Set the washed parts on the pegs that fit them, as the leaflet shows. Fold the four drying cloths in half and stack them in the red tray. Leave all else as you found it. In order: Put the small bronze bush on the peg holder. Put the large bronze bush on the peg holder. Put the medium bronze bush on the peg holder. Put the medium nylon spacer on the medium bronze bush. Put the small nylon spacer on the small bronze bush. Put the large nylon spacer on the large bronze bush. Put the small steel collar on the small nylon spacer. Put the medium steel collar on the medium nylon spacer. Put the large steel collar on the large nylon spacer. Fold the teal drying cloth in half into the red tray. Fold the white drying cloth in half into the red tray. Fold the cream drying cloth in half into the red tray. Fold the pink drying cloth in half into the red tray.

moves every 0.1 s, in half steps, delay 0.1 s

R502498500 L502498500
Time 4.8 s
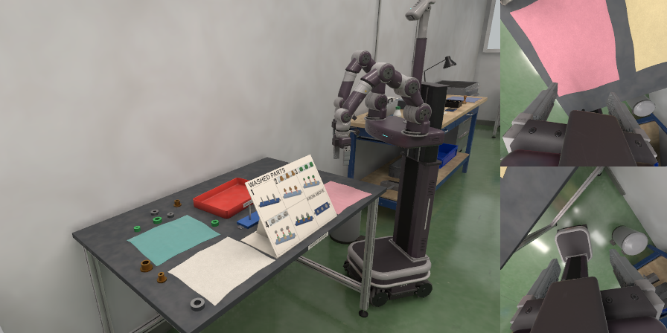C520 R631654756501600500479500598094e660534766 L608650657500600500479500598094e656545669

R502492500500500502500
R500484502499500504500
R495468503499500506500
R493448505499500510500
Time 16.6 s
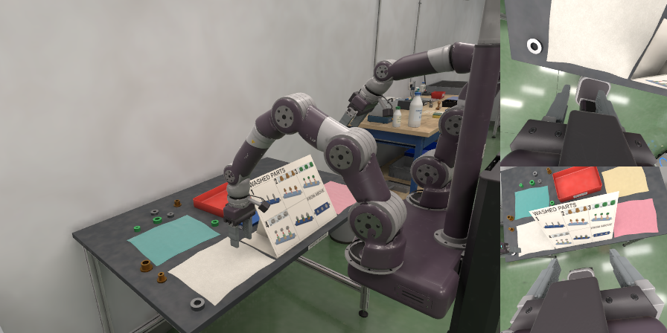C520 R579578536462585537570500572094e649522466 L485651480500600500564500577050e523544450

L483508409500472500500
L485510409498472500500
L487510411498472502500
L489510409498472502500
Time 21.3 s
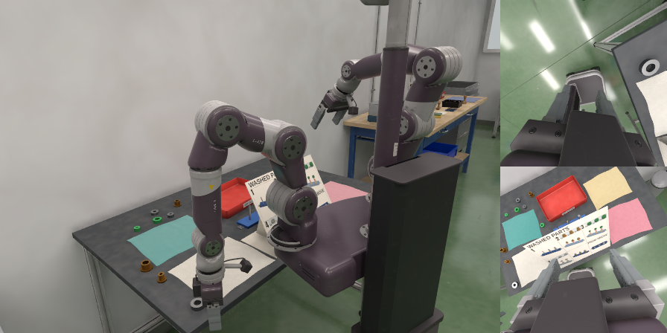C520 R562578556474585546587500549094e614522469 L464668422500600500492500600050e480543424

B562535439
B559534442
B555532445
B550529450
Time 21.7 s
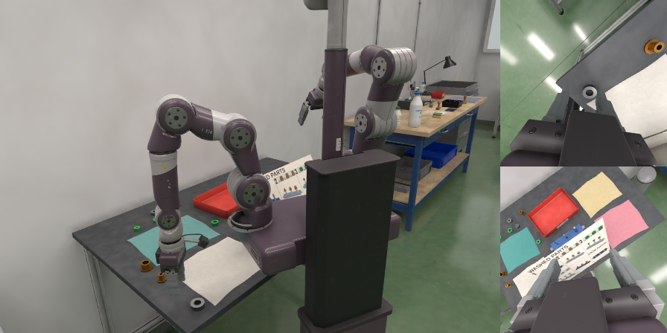C520 R555578571482585550594500533094e591522476 L435668456500600500509500600050e451542455

B544525456
B537522463
B529517471
B520512479
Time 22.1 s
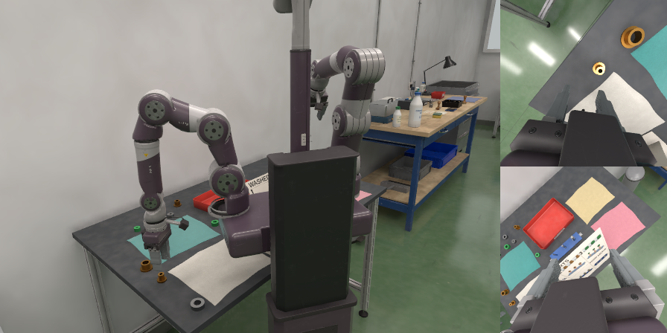C520 R552578582488585552598500522094e574522484 L419668482500600500521500598050e433542481

B511507488
hold
hold
hold
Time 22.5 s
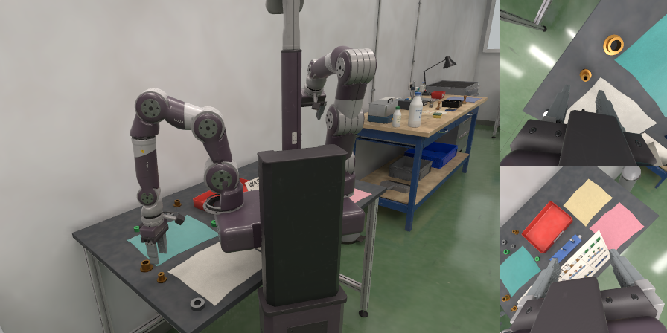C520 R551578584490585552598500519094e570522486 L416668489500600500524500597050e429542490

hold
hold
L499504504
L500510502
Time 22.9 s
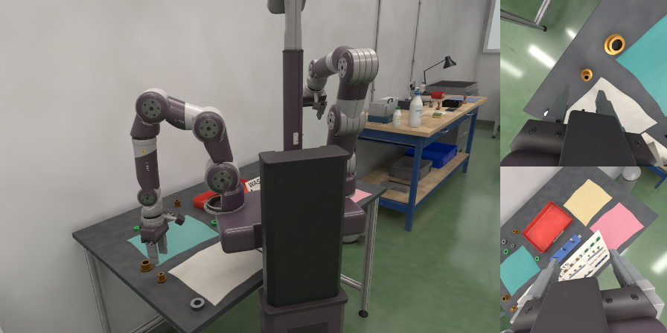C520 R552578584490585552598500519094e570522486 L416668489500600500524500597050e429543489

L499522504
Re500500502 L497532506e486532502
Re500500502 L495544507e489544505
Re500500502 L493550509e491552505
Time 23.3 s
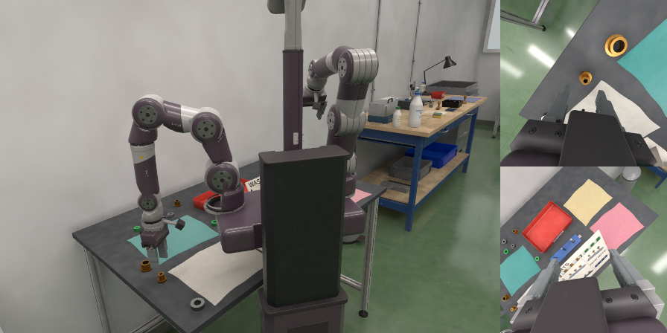C520 R552578584490585552598500519094e570522486 L415674489500600500524500597050e426547490

Re500500498 L497554508e493556505
Re500500498 L499554506e497556504
Re498500500 L499548504e500550500
Re500500502 L500538502e502540500
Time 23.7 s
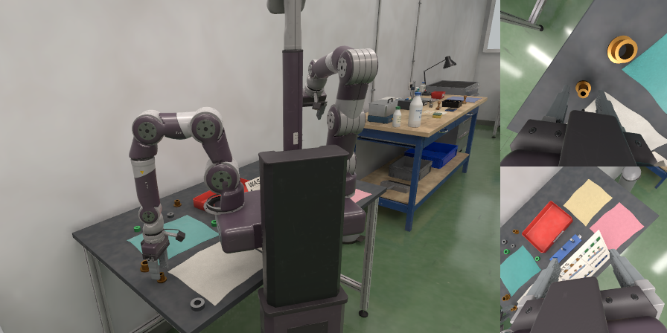C520 R551578584490585552598500519094e570522486 L414686491500600500524500597050e424558491

L502524500
L502514500
hold
hold
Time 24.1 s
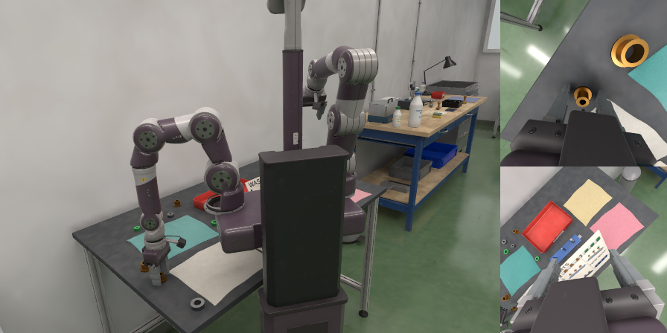C520 R552578584490585552598500519094e570522486 L414691491500600500524500597050e423564491

hold
L502498500500500500495
hold
hold
L502498500500500500495
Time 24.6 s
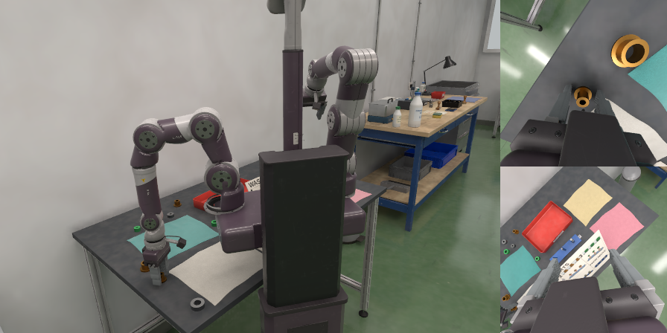C520 R552578584490585552598500519094e570522486 L414691491500600500524500597045e423565491

hold
L502500500500500500495
hold
L500498502500500500495
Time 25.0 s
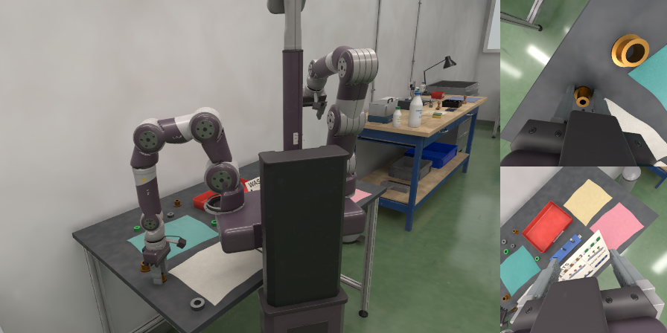C520 R552578584490585552598500519094e570522486 L414691491500600500524500597035e423565491

hold
L500500502500500500495
L502498500
L502498500500500500495
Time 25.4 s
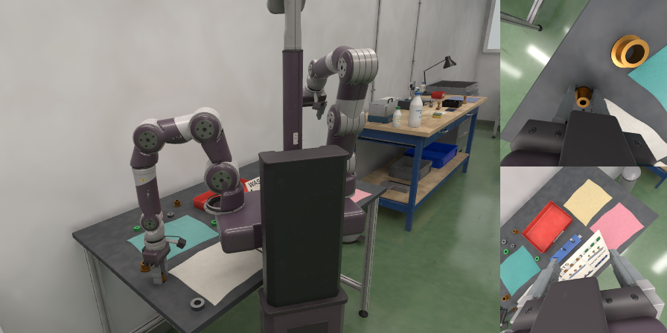C520 R552578584490585552598500519094e570522486 L414691491500600500524500597032e423565491

hold
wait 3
L502498500500500500510
hold
hold
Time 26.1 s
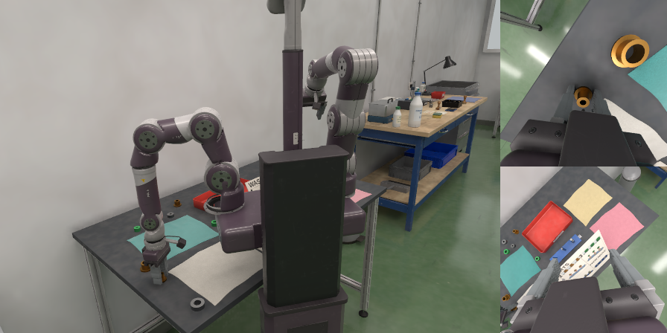C520 R552578584490585552598500519094e570522486 L414691491500600500524500597042e423565491

hold
hold
Re500500498 L502496500500500502500e488496500
Le476492501
L502494500
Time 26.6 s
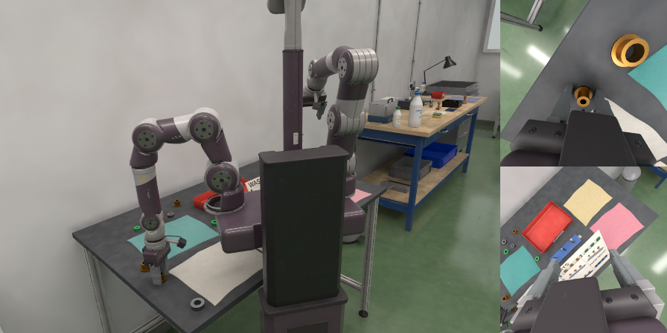C520 R552578584490585552598500519094e570522486 L414691491499600500524500597042e423564491

Re500500502 L504492501e492492501
L504492501
L502494500
hold
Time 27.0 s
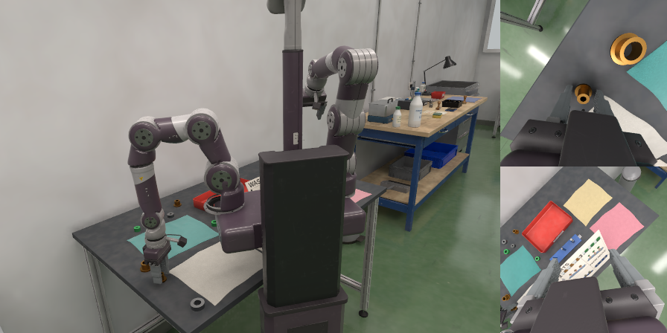C520 R552578584490585552598500519094e570522486 L415689491499600500524500597042e421563491

hold
hold
L502498502500500500495
hold
L502498500500500500495
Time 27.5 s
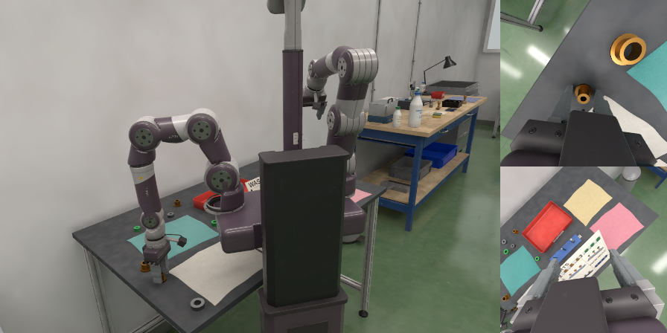C520 R552578584490585552598500519094e570522486 L415689491499600500524500597037e421563491

hold
L500500500500500500495
hold
L502498502498500500495
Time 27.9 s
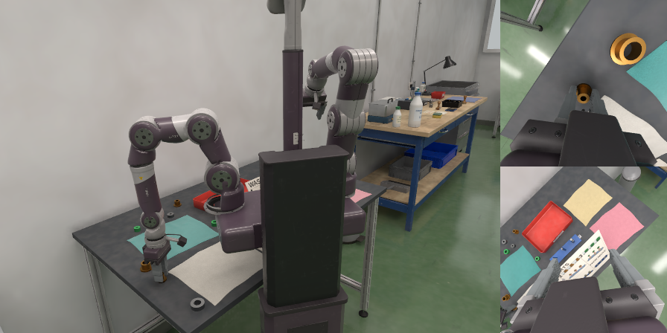C520 R552578584490585552598500519094e570522486 L415689490499600500524500597027e421563491

hold
L502498500500500500495
hold
hold
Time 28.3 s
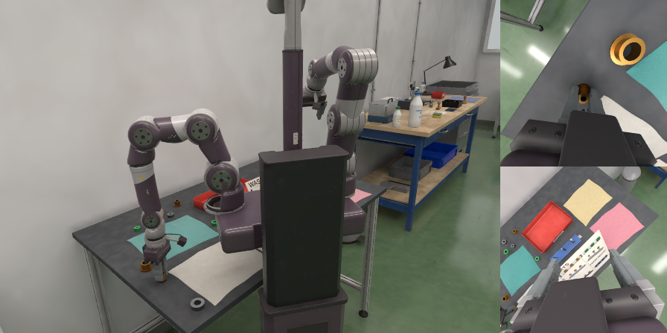C520 R551578584490585552598500519094e570522486 L415689491500600500524500597020e420563491

L502500500500500500495
L502500500500500500495
hold
L502498500500500500504
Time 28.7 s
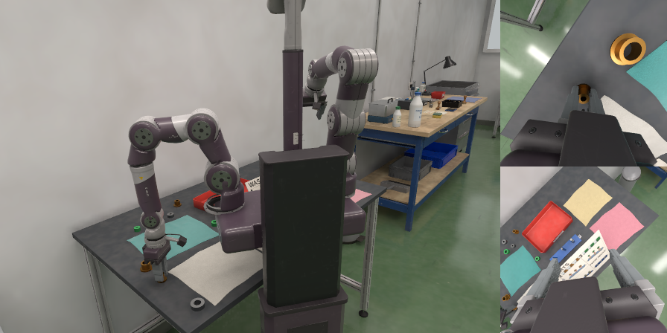C520 R552578584490585552598500519094e570522486 L415689491500600500524500597020e421563491

hold
hold
hold
L500490502
L498478502
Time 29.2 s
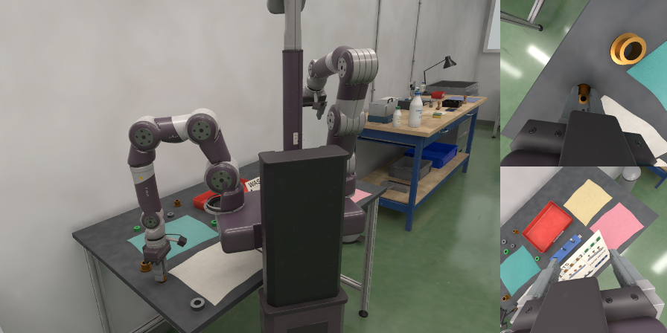C520 R551578584490585552598500519094e570522486 L415689491500600500524500597020e421563491

Re500500502 L490460501e498462500
Re500500498 L478448499e482450499
Re500500498 L464452499e466454499
Re500500498 L454462499e456464500
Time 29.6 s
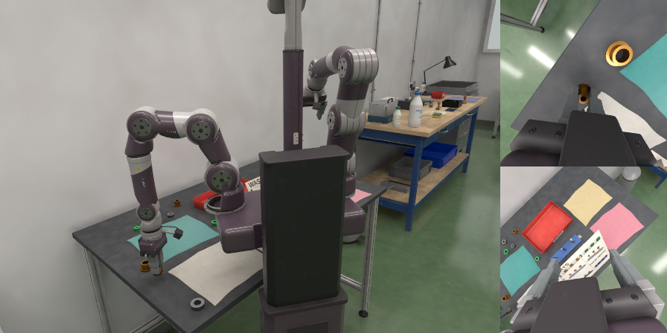C520 R552578584490585552598500519094e570522486 L411680490499600500524500597020e420555491

Re500502500 L452468499e453470501
Re500502500 L461476504500502500500e461478504
Re500502500 L474484510500504502500e472486510
Re500500500 L482488516500504502500e484490514
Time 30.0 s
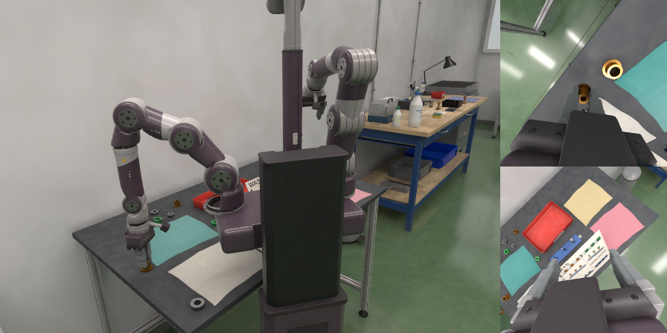C520 R551578584490585552598500519094e570522486 L402675491500600500525500597020e412549491

L484488516500506500500e494492511
L484488514500506500500e500494512
L483486518498508502500e506494517
L485486536500518502500e508494531
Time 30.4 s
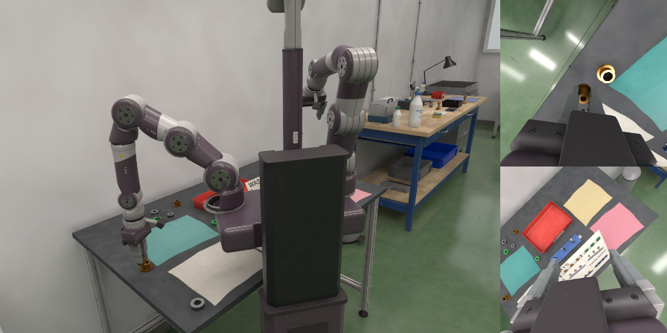C520 R551578584490585552598500519094e570521486 L398672494500600500529500596020e411547493

L490486557500528500500
L498490570500534500500
L503492577500534500500
L512492585500532500500
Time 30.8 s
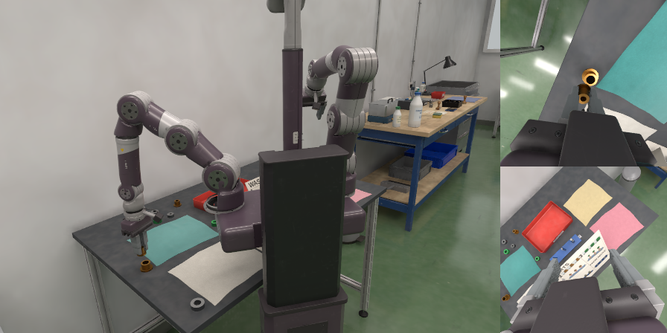C520 R551578584490585552598500519094e570521486 L396670505499600499547501588020e412546502

L519492590502530500500
L525492591502530500500
L529492591502530500500
L534492590502528500500
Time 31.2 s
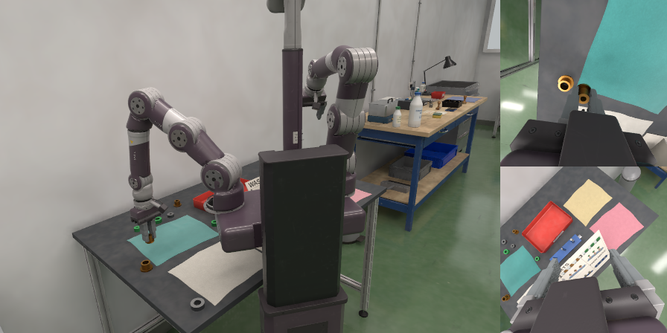C520 R551578584490585552598500519094e570521486 L400669524499600499565501576020e416545515

L538492586502528500500
L547494582502526500500
L553494578500524500500
L558494573500524498500
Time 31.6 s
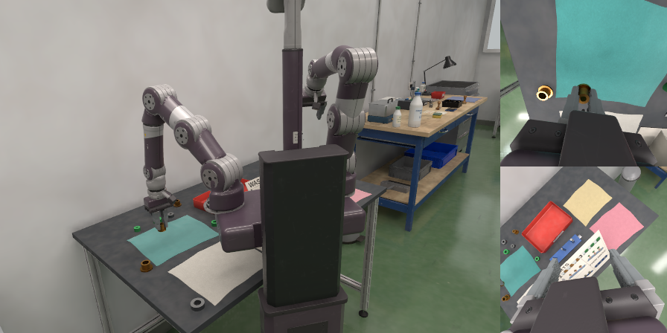C520 R551578584490585552598500519094e570521486 L408668541498600500579502562020e424544528

L562492572502524498500
L562494572502524500500
L565494570502524500500
L568494564500524498500
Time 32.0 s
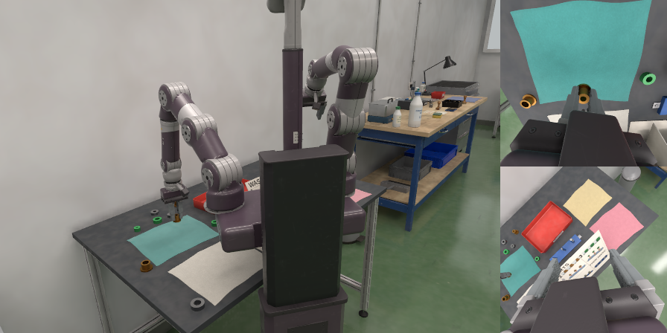C520 R552578584490585552598500519094e570521486 L420667557498600500588502547020e434544538

L572492559500524498500
L577494554502526498500
L582494548502526498500
L585494544502526498500
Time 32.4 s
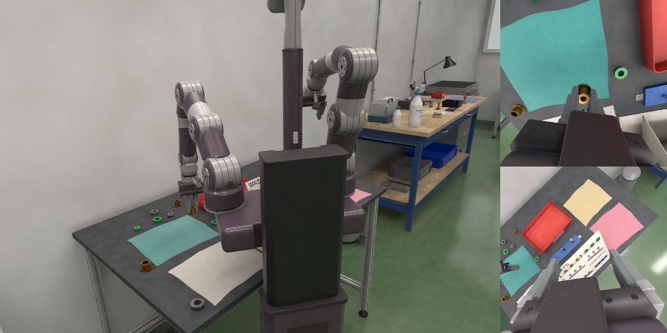C520 R552578584490585552598500519094e570521486 L435666569498600500595502531020e445544546

L585492543500526498500
L585492539500526500500
L586492535500528500500
L587492529500532498500
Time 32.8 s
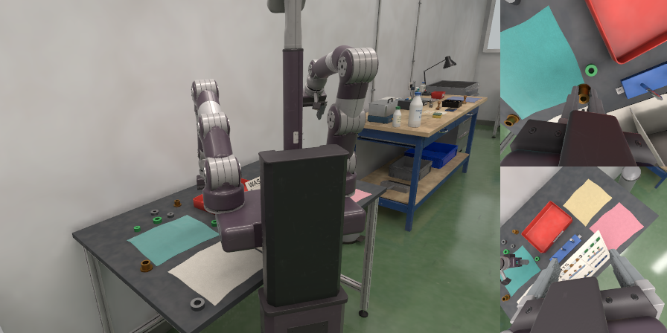C520 R552578584490585552598500519094e570521486 L452665578497600500599503512020e458543551

L588492523500534498500
L586492518500534498500
L585492516500534498500
L579492511500536498500
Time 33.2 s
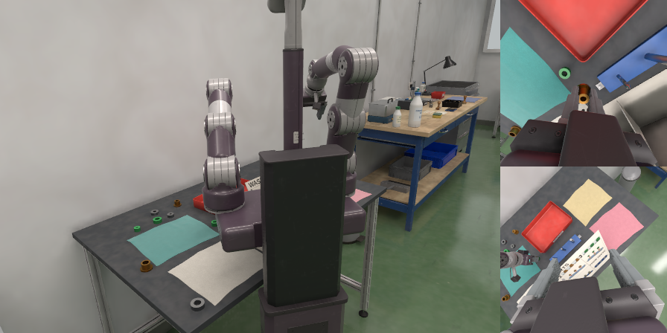C520 R552578584490585552598500519094e570521486 L470663583498600501599502488020e470543553

L572492508500536498500
L564492505500536498500
L558494504500534498500
L548496503500528498500
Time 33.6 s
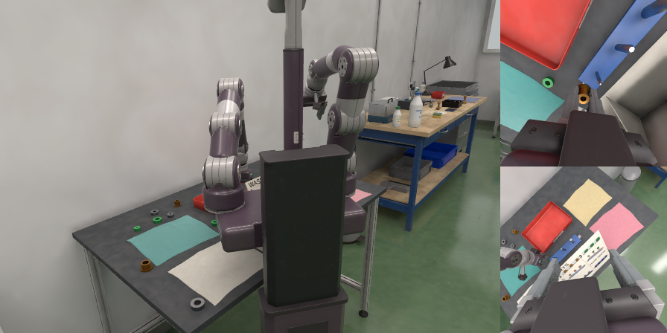C520 R552578584490585552598500519094e570521486 L484662585498600501593502463020e480543552

L536500501500522498500
L522508499
L510514499
L502510498
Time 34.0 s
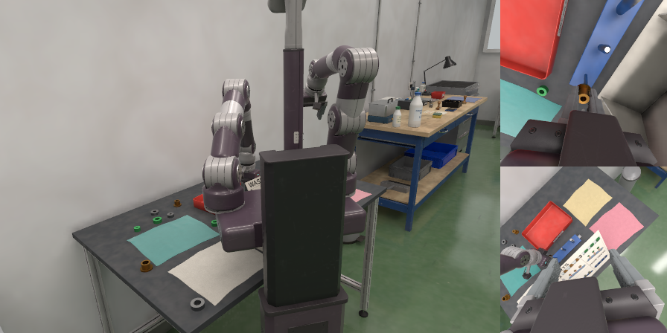C520 R552578584490585552598500519094e570521486 L491663585499600501588502452020e485544552

hold
hold
L500498498
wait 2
L499498496
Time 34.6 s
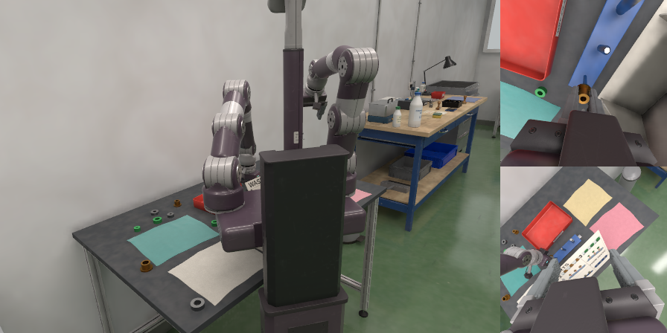C520 R552578584490585552598500519094e570521486 L491664585499600501588501452020e485545553

hold
hold
hold
L502502498500502500500
L505506497500504500500
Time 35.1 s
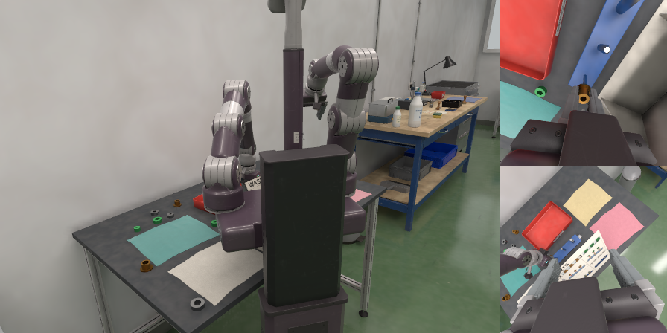C520 R552578584490585552598500519094e570521486 L491664585499600501588501452020e485545553

L503508494
L501508496
L500508498
L500508498
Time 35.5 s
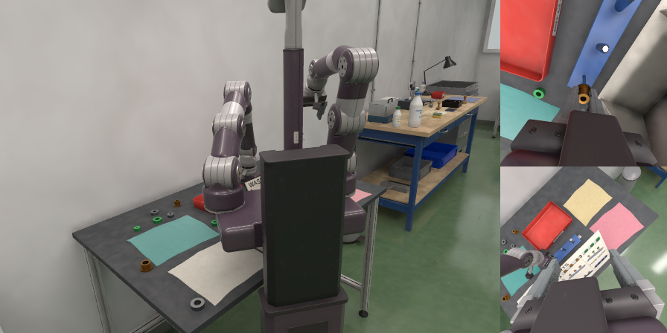C520 R552578584490585552598500519094e570521486 L492666585499600501587501450020e486546554

L500508498
L500508498
L498508498
L498508498
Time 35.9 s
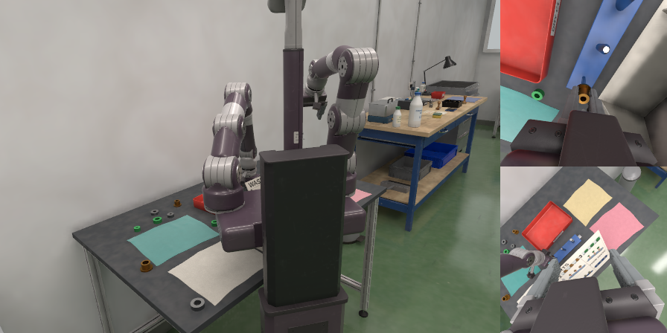C520 R552578584490585552598500519094e570521486 L492668585499600501587501450020e486548555

L500510498
L500512498
L500520498
L500528498
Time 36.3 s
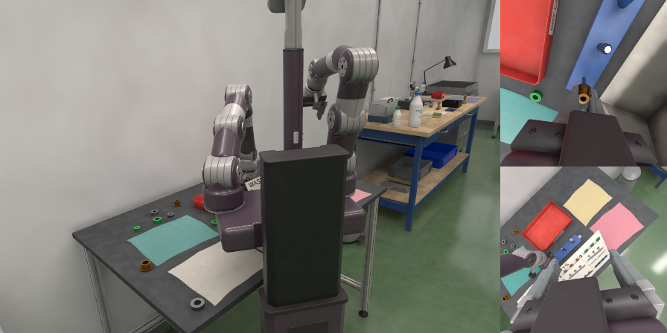C520 R552578584490585552598500519094e570521486 L492670585499600501587502450020e486550556

L500530498
L500528498
L500526498
L500524498
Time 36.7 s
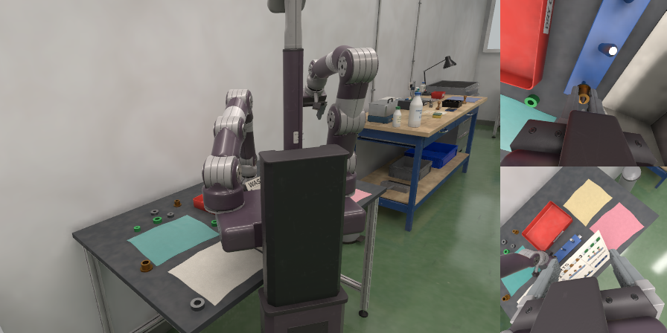C520 R552578584490585552598500519094e570521486 L492677585499600501587501450020e487555559

L500522498
L500520498
L500518498
L500516498
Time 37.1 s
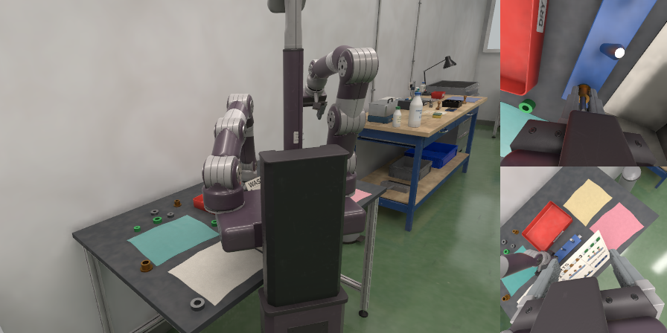C520 R552578584490585552598500519094e570521486 L492682585499600501587501451020e487559562

L500514498
L500512498
L500508498
hold
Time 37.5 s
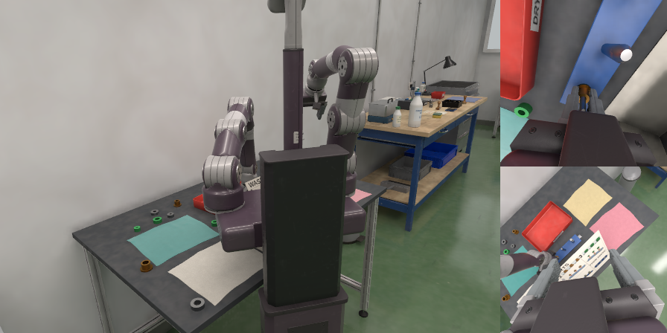C520 R552578584490585552598500519094e570521486 L492685585499600501587501450020e488562563

hold
L500502498500500500535
hold
hold
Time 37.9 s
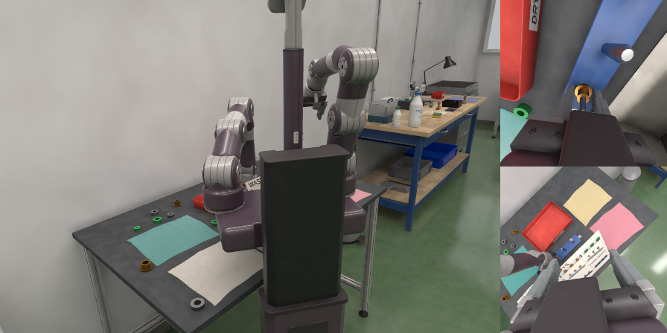C520 R552578584490585552598500519094e570521486 L492686585499600501587501450050e488562563

hold
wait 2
L500492498
L500484498
L500466498
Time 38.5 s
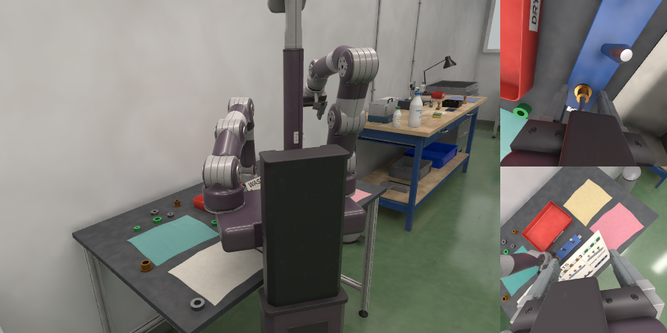C520 R552578584490585552598500519094e570521486 L492685585499600501587501450055e488562563

L498446498
L498434498
L498430500
L500440498
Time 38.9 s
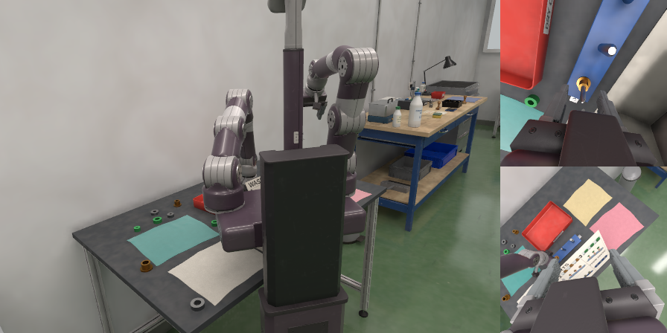C520 R552578584490585552598500519094e570521486 L492674585499600502587502450055e487554559

L500456498
L500476498
L498490500
hold
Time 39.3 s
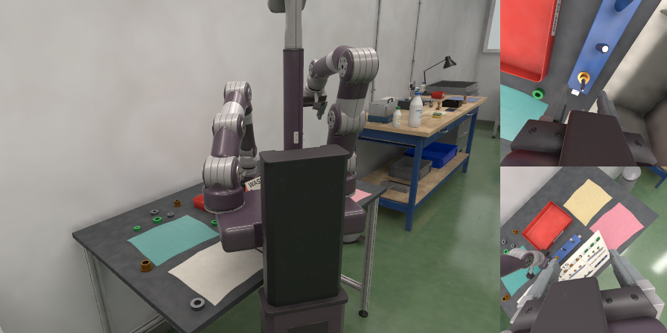C520 R552578584490585552598500519094e570521486 L492666584499600502587501450055e486547554

hold
hold
L492498497500496500500
L483496493500492500500
L467496489500484500500
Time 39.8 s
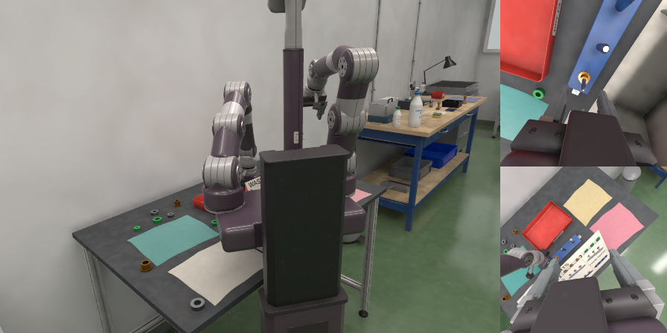C520 R552578584490585552598500519094e570521486 L491666585499600501587501451055e485547554

L451494487500476500500
L436494485500470500500
L425492485500468500500
L417494486500466500500
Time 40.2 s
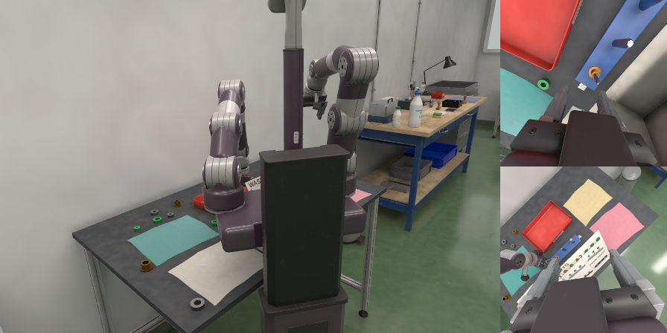C520 R552578584490585552598500519094e570521486 L482665582499600501594501465055e479545553

L413494487500464502500
L411496487500464502500
L407496485500466502500
L406498478500468502500
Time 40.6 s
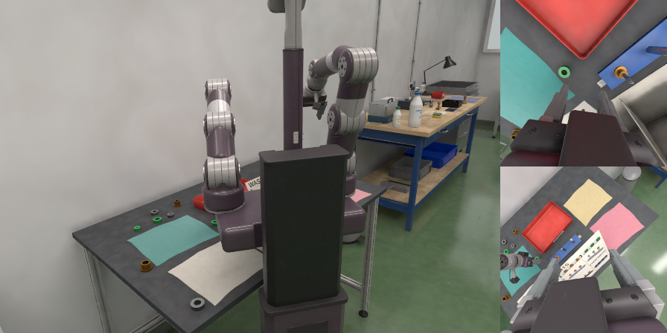C520 R552578584490585552598500519094e570521486 L465664580499600501599501490055e467543552

L409498473500470502500
L412498465500470502500
L415498459500472502500
L416500454500472500500
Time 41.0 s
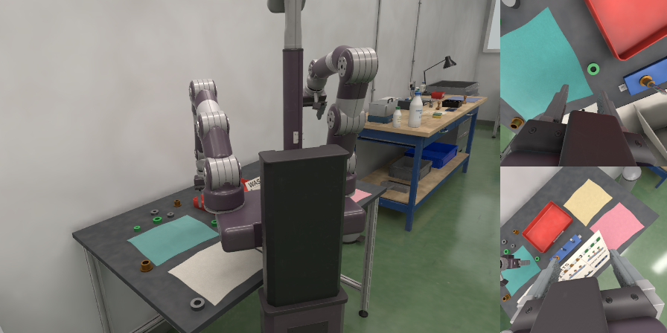C520 R552578584490585552598500519094e570521486 L446664575499600501599501512055e454543549

L418502450500474500500
L423502444500474502500
L428502439500474502500
L430502435500474502500
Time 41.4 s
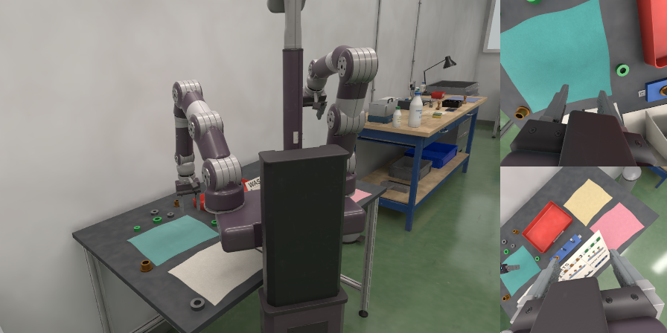C520 R552578584490585552598500519094e570521486 L429665565500600501595500531055e442543543

L433502432498474502500
L438502428498474502500
L440504425498474502500
L447504422500474502500
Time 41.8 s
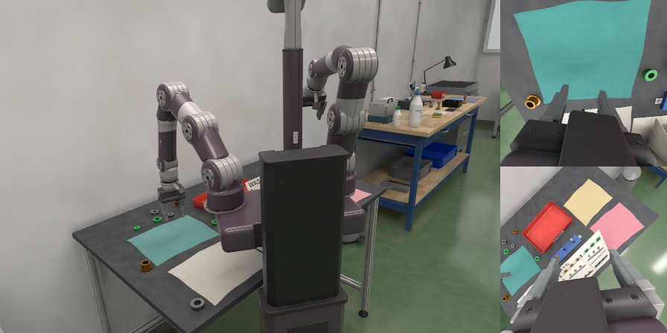C520 R552578584490585552598500519094e570521486 L415666551499600501588500548055e432543534

L451506418500472502500
L455506417498470502500
L462508414498470500500
L468508413498468500500
